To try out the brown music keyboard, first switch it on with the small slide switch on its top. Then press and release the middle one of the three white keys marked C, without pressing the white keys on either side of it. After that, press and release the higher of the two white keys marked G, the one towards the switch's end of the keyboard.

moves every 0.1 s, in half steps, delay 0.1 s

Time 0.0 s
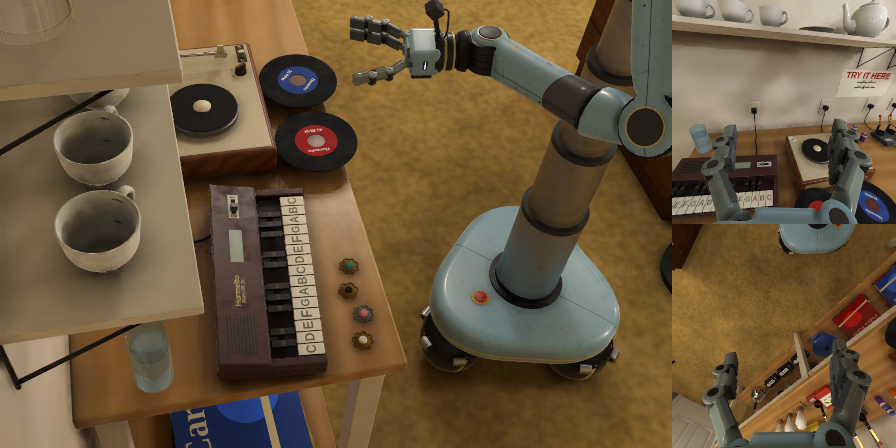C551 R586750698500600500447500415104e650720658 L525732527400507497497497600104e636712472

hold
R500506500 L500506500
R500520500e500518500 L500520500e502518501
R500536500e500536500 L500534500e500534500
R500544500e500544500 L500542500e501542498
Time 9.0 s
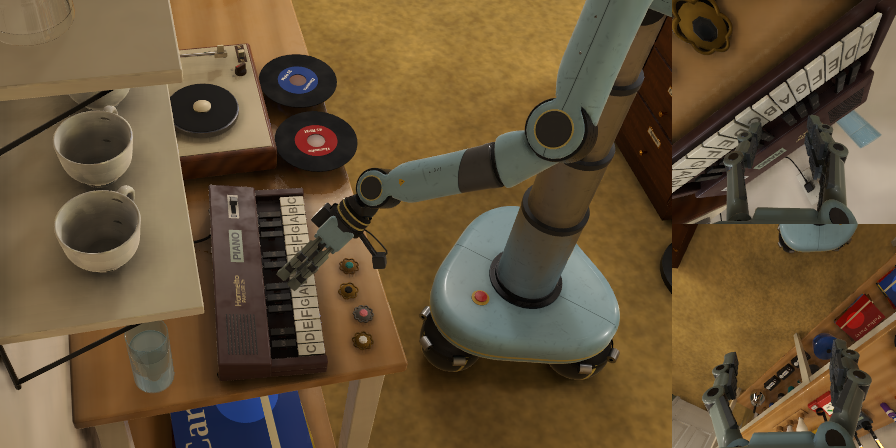C551 R586760698500600500447500415104e650730658 L505814471439574474475450417058e605724479

L502504501
L503490499
L501476503
L496470524500506500500
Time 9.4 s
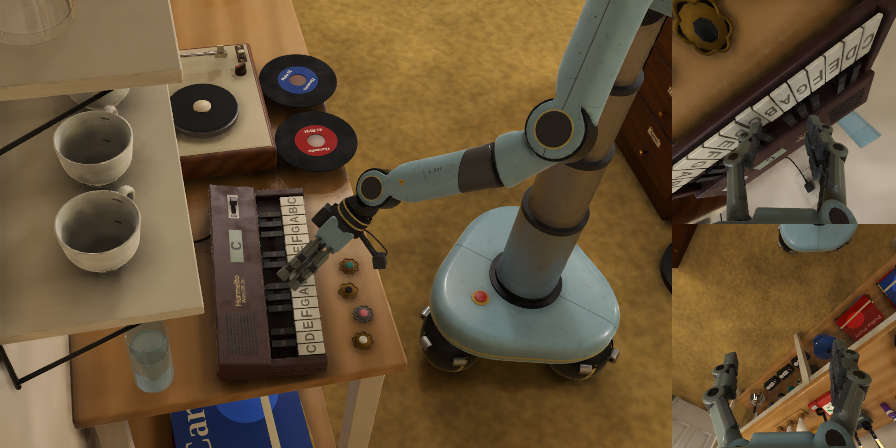C551 R586760698500600500447500415104e650730658 L505813471439574473476450417057e605725479

L489472549502512501500
L484484579502514501500
L482498598502514501500
L484508586502514501500
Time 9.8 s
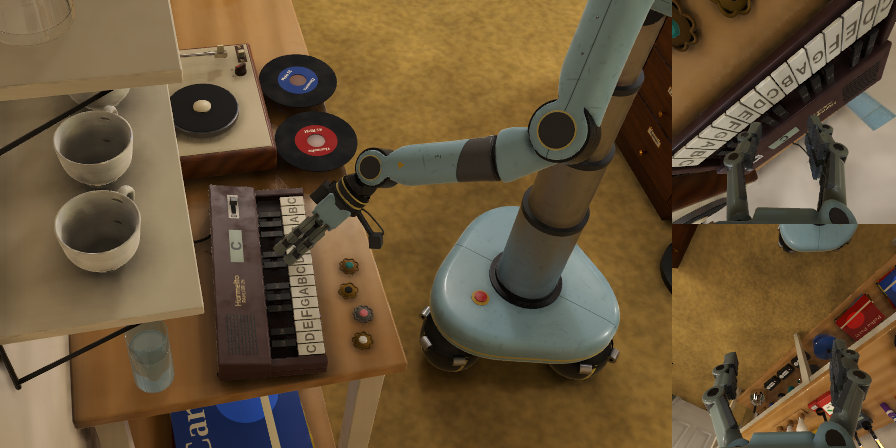C551 R586760698500600500447500415104e650730658 L502808484436574479469451419058e606724478

L489514560503512499500
L496518530503508499500
L499518510
L500518500
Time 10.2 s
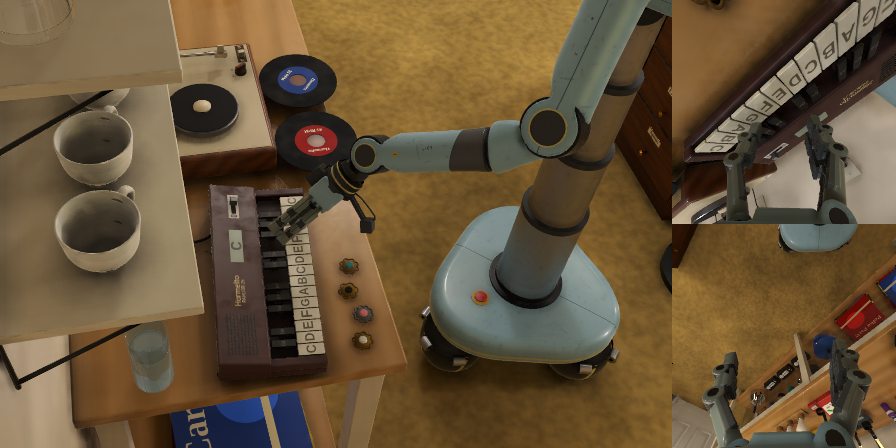C551 R586760698500600500447500415104e650730658 L500812495436575485463452421058e605729486

L502516501
L503512499
L501502498
L501488498
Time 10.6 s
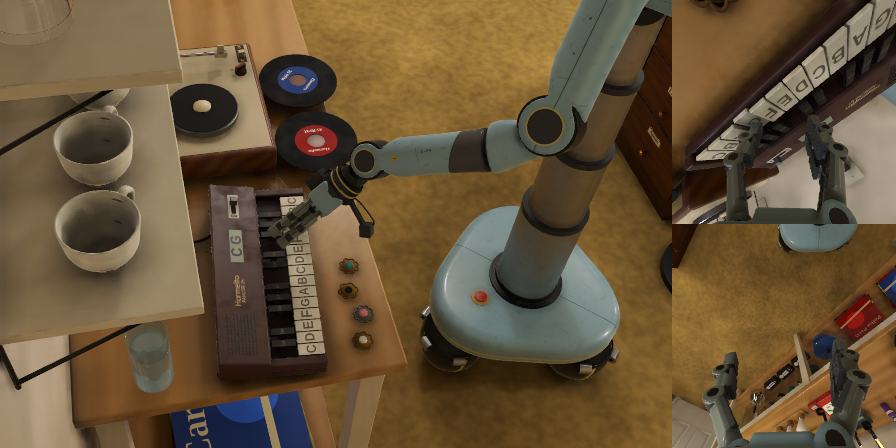C551 R586760698500600500447500415104e650730658 L500815496435575486463452420057e604731488

L501478498
L500482500
hold
L500498500
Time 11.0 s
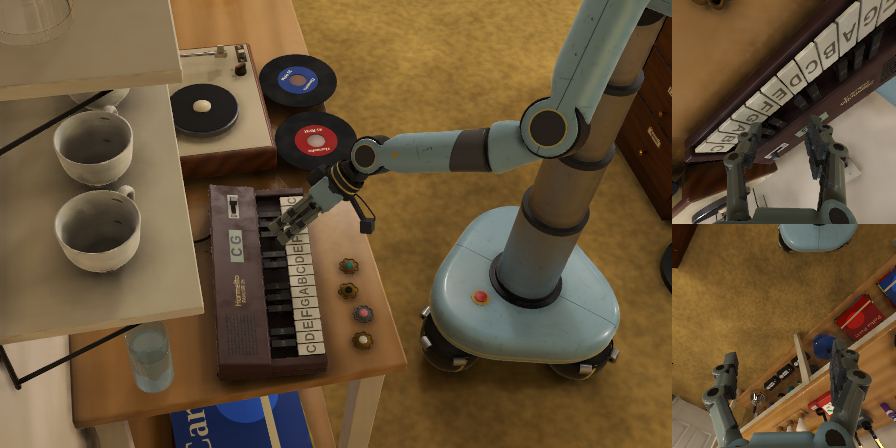C551 R586760698500600500447500415104e650730658 L500811495436575485463452420058e605729486

hold
L500494500500500500521
L504470499
L510442501499500502540
L522422504
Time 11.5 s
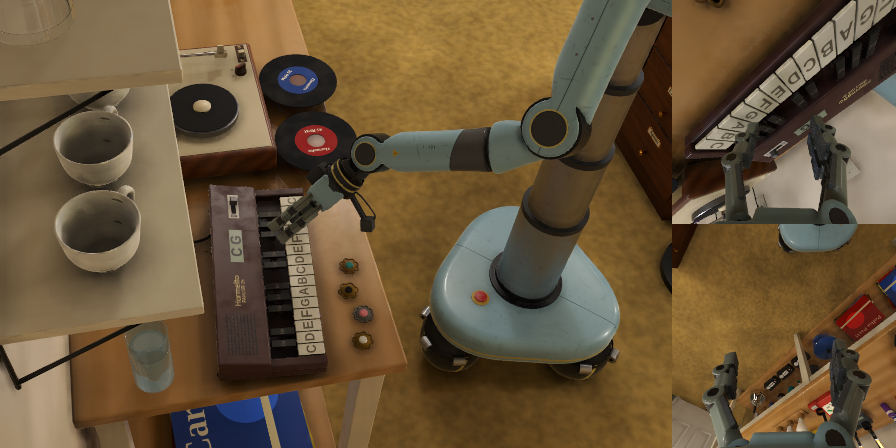C551 R586760698500600500447500415104e650730658 L501809495436575485463452420069e605728484

L532412505500500500522
L542410508
L547416512
L545432512
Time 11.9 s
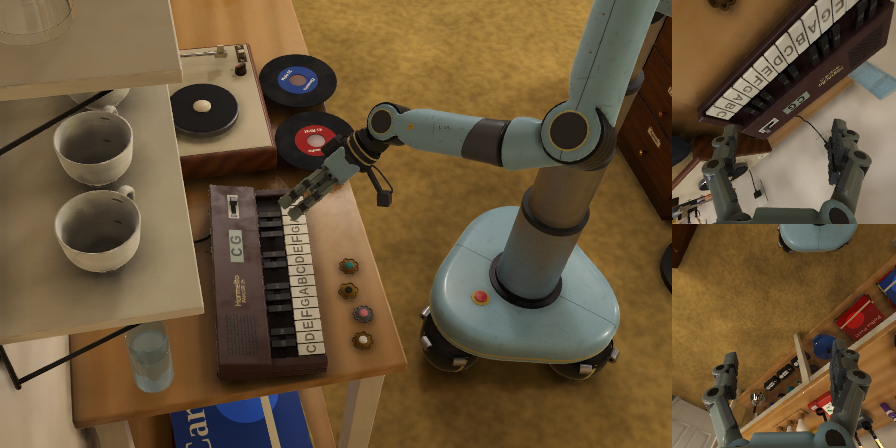C551 R586760698500600500447500415104e650730658 L507791497435575485463452421104e608716468

L535450508
L520472505
hold
hold
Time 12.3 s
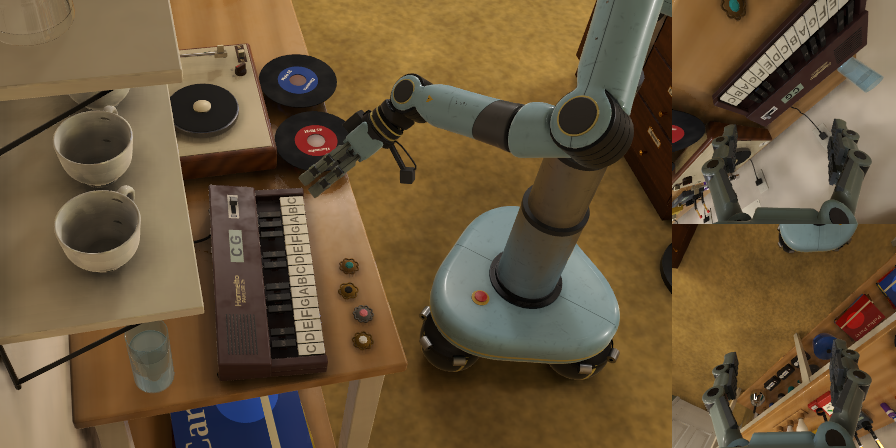C551 R586760698500600500447500415104e650730658 L515780499435574485463452421104e606703459

hold
L502498501
hold
hold
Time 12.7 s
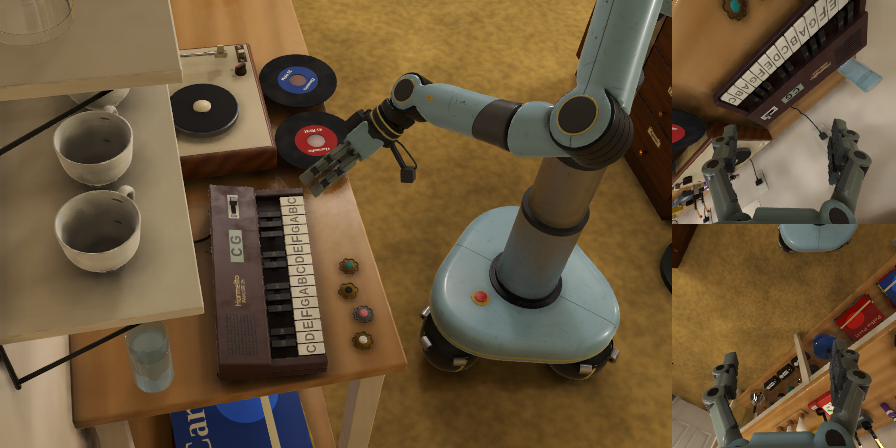C551 R586760698500600500447500415104e650730658 L515780499435575485463452421104e606703459

hold
hold
hold
hold
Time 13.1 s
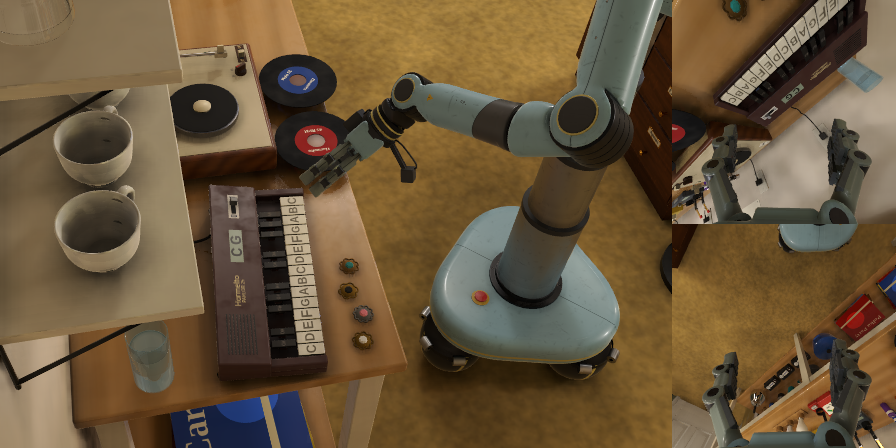C551 R586760698500600500447500415104e650730658 L515780499435575485463452421104e606703459

hold
hold
hold
hold
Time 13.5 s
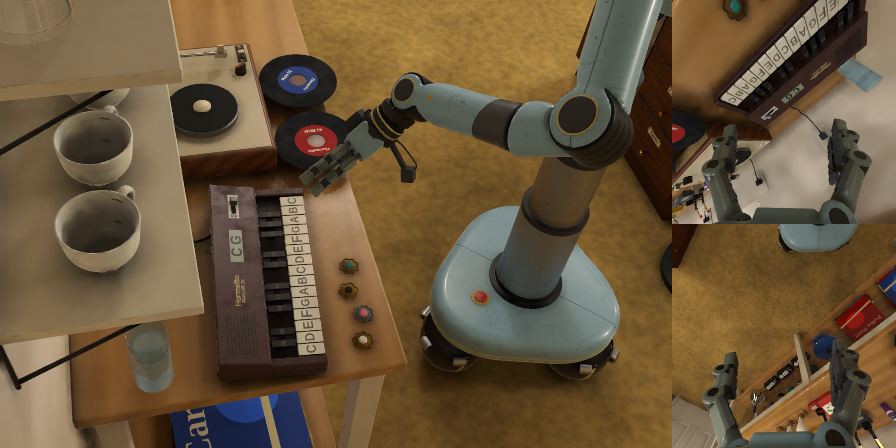C551 R586760698500600500447500415104e650730658 L515780499435575485463452421104e606703459

done
